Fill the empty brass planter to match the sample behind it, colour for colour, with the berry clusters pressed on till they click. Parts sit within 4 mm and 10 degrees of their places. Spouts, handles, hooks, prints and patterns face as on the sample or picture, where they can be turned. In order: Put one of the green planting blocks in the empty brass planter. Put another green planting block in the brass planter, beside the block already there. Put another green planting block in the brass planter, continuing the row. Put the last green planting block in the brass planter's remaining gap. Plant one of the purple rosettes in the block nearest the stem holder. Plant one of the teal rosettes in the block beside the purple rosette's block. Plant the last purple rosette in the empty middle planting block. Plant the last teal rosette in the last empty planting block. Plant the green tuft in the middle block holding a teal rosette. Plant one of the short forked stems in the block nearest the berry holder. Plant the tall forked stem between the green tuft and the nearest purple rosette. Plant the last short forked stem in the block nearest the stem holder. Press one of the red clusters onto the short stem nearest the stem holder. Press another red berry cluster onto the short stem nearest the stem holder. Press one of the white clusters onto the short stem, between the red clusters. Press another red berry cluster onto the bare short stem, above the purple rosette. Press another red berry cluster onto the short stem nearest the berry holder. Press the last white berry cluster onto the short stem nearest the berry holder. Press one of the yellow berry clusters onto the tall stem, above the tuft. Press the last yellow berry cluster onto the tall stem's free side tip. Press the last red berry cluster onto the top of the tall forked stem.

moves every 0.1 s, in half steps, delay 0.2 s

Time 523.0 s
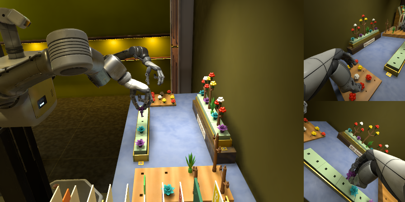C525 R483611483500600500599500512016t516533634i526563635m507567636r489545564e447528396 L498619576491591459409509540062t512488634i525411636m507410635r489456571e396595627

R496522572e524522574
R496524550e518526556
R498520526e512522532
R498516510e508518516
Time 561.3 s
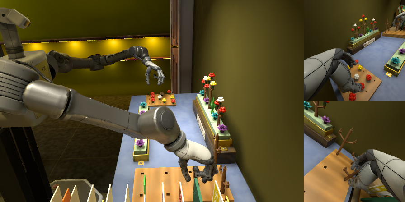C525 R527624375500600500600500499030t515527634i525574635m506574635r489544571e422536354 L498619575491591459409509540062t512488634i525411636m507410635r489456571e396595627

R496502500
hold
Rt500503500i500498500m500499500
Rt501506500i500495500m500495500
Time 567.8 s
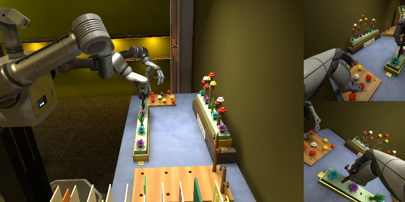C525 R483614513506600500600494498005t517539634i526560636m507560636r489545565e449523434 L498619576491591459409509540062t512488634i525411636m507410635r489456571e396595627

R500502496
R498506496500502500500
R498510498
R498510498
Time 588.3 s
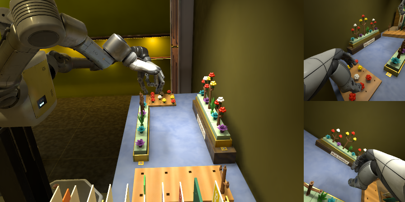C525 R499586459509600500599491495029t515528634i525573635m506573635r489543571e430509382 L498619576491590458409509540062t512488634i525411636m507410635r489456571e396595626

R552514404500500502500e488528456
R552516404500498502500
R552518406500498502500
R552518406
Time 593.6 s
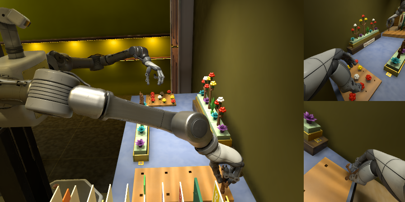C525 R549626376501600500600499500005t517540635i526563635m507560635r489544565e439547368 L498619575491591459409509540062t512488634i525411636m507410635r489456571e396595627

R496464500
R492458504
R484458512
R470462528e484462496
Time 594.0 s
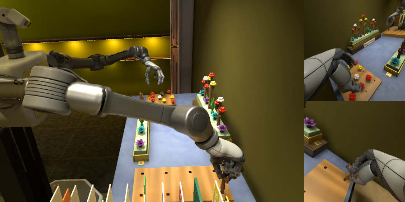C525 R548621376501600500600499500005t517540635i526563635m507560635r489544565e438545367 L498619575491591459409509540062t512488634i525411636m507410635r489456571e396595627

R450468550
R434472568
R426476576500500500500
R422478578
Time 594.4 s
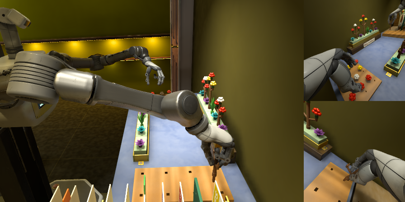C525 R541613383501600500600499500005t517540635i526563635m507560635r489544565e433536365 L498619575491591459409509540062t512488634i525411636m507410635r489456571e396595627

R422482580502500498500
R422484580e478480490
R424486582e484480496
R424486582e490484500
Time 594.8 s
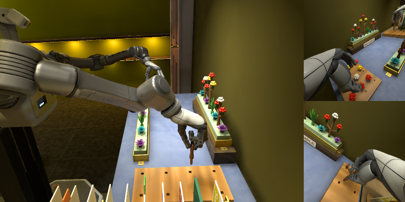C525 R524609402503600500600497499005t517540635i526563635m507560635r489544565e424528359 L498619575491591459409509540062t512488634i525411636m507410635r489456571e396595627

R422490580500500500500e496488502
R422492580e500490506
R424494580e506490510
R424498580502500500500e514492518
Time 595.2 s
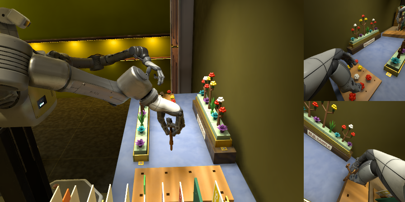C525 R508606419504600500600496499005t517540635i526563635m507560635r489544565e421525359 L498619576491591459409509540062t512488634i525411636m507410635r489456571e396595626

R424502582e520492524
R424508580e526496530
R430514574500498500500e532500534
R440520562e534504534
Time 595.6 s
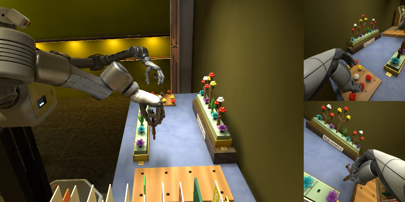C525 R492607436505600501600495499005t517540635i526563635m507560635r489544565e424523363 L498619576491591459409509540062t512488634i525411636m507410635r489456571e396595626

R454526546
R470526528
R484522512
R494514502
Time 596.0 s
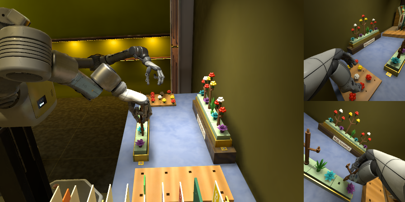C525 R483611447505600500600495500005t517540635i526563635m507560635r489544565e429524368 L498619576491591459409509540062t512488634i525411636m507410635r489456571e396595626

R496506500
R498502498
R498500498
hold
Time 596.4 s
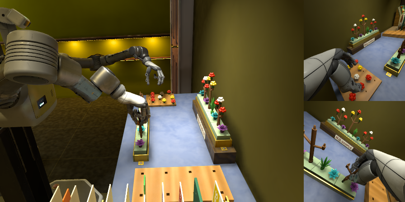C525 R482614448505600500600495500005t517540635i526563635m507560635r489544565e432526369 L498619576491591459409509540062t512488634i525411636m507410635r489456571e396595626

hold
R498500498500496500500
R498500496500492498500
R496500496500488498500
R496502496500486500500
R496502496500488500500
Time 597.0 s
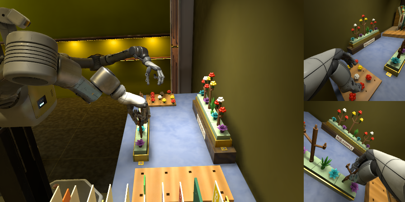C525 R482614448505600500600495503005t517540635i526563635m507560635r489544565e431527368 L498619576491590459409509540062t512488634i525411636m507410635r489456571e396595626

R498502496502492500500
R498506498
R498508498500498500500
R498510498t501505498i499497499m500498499
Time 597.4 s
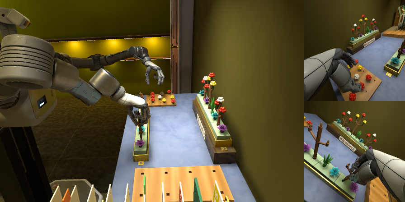C525 R481615447505600501599495511005t517540635i526563635m507560635r489544565e430528366 L498619576491591459409509540062t512488634i525411636m507410635r489456571e396595626

R498508498
R498506498
hold
hold
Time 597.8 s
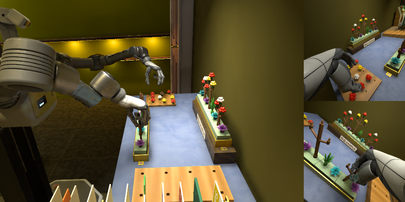C525 R481617447505600501599495512005t517540634i525563635m507560635r489544565e430530366 L498619576491591459409509540062t512488634i525411636m507410635r489456571e396595626

hold
Rt502510497i499495498m500496498
R498502500498502498500t502516495i499492498m499493497r500501499
R498504500t503519493i499491497m499491496r500501498
R498508500496502498500t502518493r500501497e512498514
R498512498t502517493r500501497
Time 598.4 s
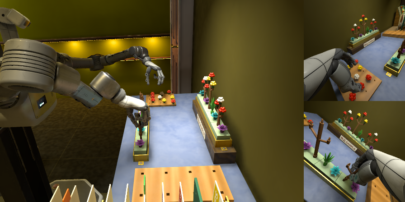C525 R482617448506600500599494511004t517542634i525562635m507560635r489545564e431530366 L498619576491591459409509540062t512488634i525411636m507410635r489456571e396595626

R498516500t502517494
R498520498t502517494
R498522498
R496524498t502518494
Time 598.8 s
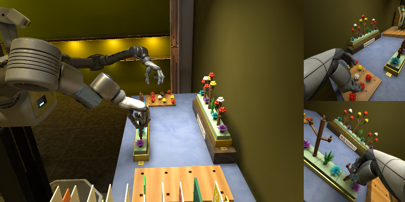C525 R482620448507600498599494510003t517541634i526562635m506560635r489546561e433531368 L498619576491591459409509540062t512488634i525411636m507410635r489456571e396595626

R496522498t502518494
R498518498t502517493
R498516496t502517493
R498516496t502517494
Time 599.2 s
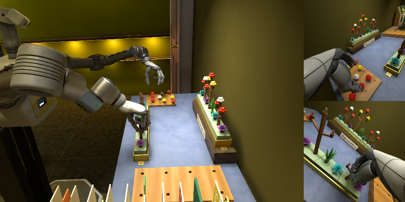C525 R482623448507600498599493510003t517542634i526562635m506560635r489546561e435534368 L498619576491591459409509540062t512488634i525411636m507410635r489456571e396595626

Rt502517494r500500499
Rt502517494m500492497
Rt502517494m500491496
Rt502521492i498491497m499489495
R498508498t503528488i497487495m499486493
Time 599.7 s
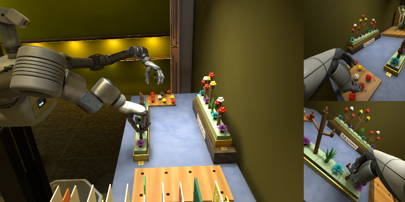C525 R482624448507600499599493510003t517541634i526562635m507560635r489546560e435534368 L498619576491591459409509540062t512488634i525411636m507410635r489456571e397595626

R498504498t502522491i498490496m499489495
R498504496t501507498i500497499m500496499
Rt500499500i501500500m499500500
R496504498i500501500m500501500
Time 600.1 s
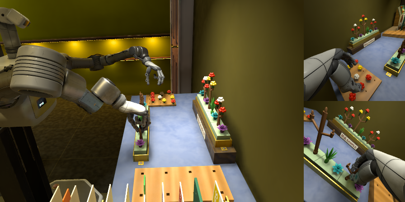C525 R482623448507600498599493510003t517541634i525562635m507560635r489546560e434534368 L498619576491591459409509540062t512488634i525411636m507410635r489456571e397595626

Rt500499500i500501500
Ri500501500m500501500
Rt500498500i500503500m500503500
Rt499493500i500507500m500509500r500499503
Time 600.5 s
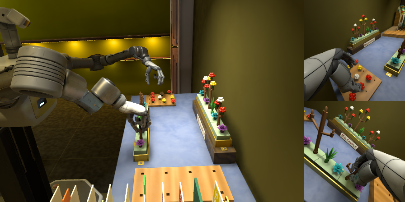C525 R482624448507600498599494510007t517539634i526563635m507561635r489546560e434534368 L498619576491591459409509540062t512488634i525411636m507410635r489456571e396595626

Rt499492500i500507500m500509500r500499506
Ri500504500m500505500r500499507
Rr500499506
Rr500499505
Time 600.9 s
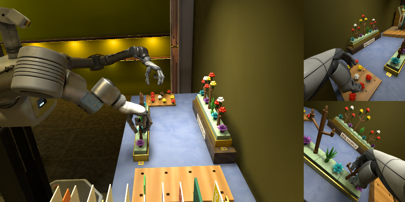C525 R481624448506600498599494510023t515532634i526571635m507571635r489545566e435534368 L498619576491591459409509540062t512488634i525411636m507410635r489456571e396595626

hold
Rr500499502
hold
hold
R498490498 L496502490506498498500t501496500i500503500m500503500
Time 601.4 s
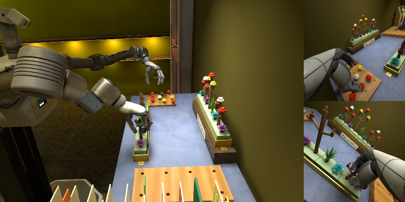C525 R481624448506600498599494510023t515531634i526571635m507570635r489543571e435534368 L498619576491591459409509540062t512488634i525411636m507410635r489456571e396595626

R498478498 L496506480512494498500t501493500i500507500m500507500
R498460498e488470506 L492512468522490498500t502490500i500509500m500510500
R498448498e482458502 L490520458530486496500t501495500i500502500m500507500
R498442494e476458498 L490526454532484496500t500493499i500504499r500500499
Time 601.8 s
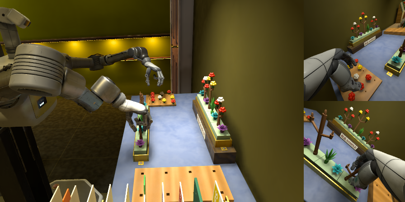C525 R481621448506600498599494510023t515531634i526571635m507570635r489543571e434533368 L498620573492593464408507538052t513483634i525416636m507415635r489456571e396595627

R498442488t500497500i500502500m499503500 L492530452532484496500t500501500i500502500r500501500
R498446468504496500500t499494500i500506500m499506500 L492532456532486494500t500499500i500505500m500503500
R498452446510492502500t499491500i500509500m500509500 L492532462530486494500t500498500i500501500m499502500
R498456420514488502500t498490500i500510500m500510500 L494526472524490496500t501485497i500507498m499507498r500499498
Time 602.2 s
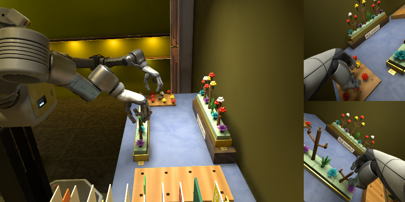C525 R482608445506600499599494511029t515528634i526573635m507574635r489543571e425523364 L497628564498599488404502527041t514478634i525421636m507421635r489457571e400597624

R498460404516486504500t498490500i500510500m500510500e394504418 L496516482516494498500t500499500i500501500m500501500r500499500
R498464396516486504500t498490500i500510500m500510500e390506428 L498508492t500499500i500502500m500502500
R498466396516486504500t498490500i500510501m500510500e396508440 L498504498t499506502i500498501m500498501
R500468398516486504500m500507500e408508454
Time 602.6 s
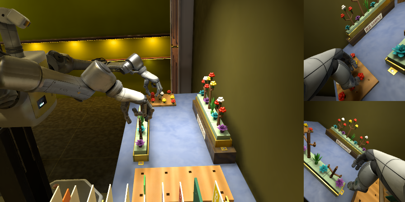C525 R481600427503599511598494520055t513515634i526587635m507587635r489543571e404524347 L496632561500600501402500522032t515473633i525424635m507425635r489456571e403600621

R500470398514486504500e420506466
R500472394514484504500
R500474396514484504500
R500476402514486504500
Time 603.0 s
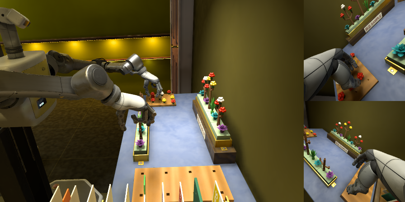C525 R481594408500598521596494528068t512509634i526593636m507593635r489543571e389525340 L496632561500600500403500522036t514476634i525423635m506424635r489456571e403600621

R498478410512486504500
R498484434510490502500
R496492458506492502500
R496496482
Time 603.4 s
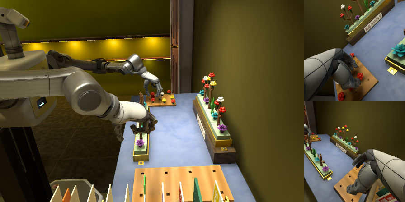C525 R482589387495594533592492537068t512509634i526593636m507593635r489543571e378530335 L496632561500600500403500522036t514476634i525423635m506424635r489456571e403600621

R498496496
hold
hold
hold
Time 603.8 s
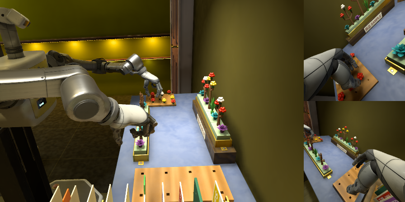C525 R482589385494594533592492539068t512509634i526593636m507593635r489543571e378530335 L496632561500600501403500522036t514476634i525423635m506424635r489456571e403600621

hold
R498500502 L498498502
hold
hold
L498500502
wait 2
L498506500
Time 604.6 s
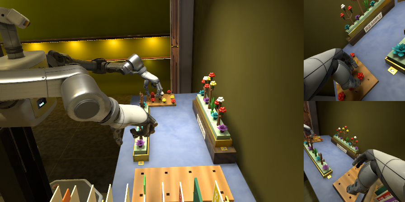C525 R482589385494594533592492539068t512509634i526593636m507593635r489543571e378530335 L496632561500600501403500522036t514476634i525423635m506424635r489456571e403600621

L498516500500502500500
L498528500
L498532500500502500500
L498526500
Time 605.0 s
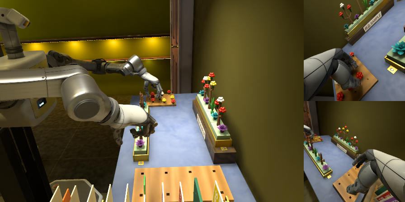C525 R482589385494594533592492539068t512509634i526593636m507593635r489543571e378530335 L496635561500600501403500523036t514476634i525423635m506423635r489456571e403601621

L498516502
hold
hold
hold
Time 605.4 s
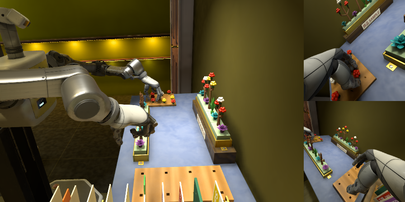C525 R482589385494594533592492539068t512509634i526593636m507593635r489543571e378530335 L496640561500600501403500524036t514476634i525423635m506423635r489456571e402604621

Lt501495500i500503500m500503500
Lt501493500i500505500m500504500
Lt501494500i500505500m500504500
Lt501495500i500505500m500504500
Lt501496500i500505500m500504500
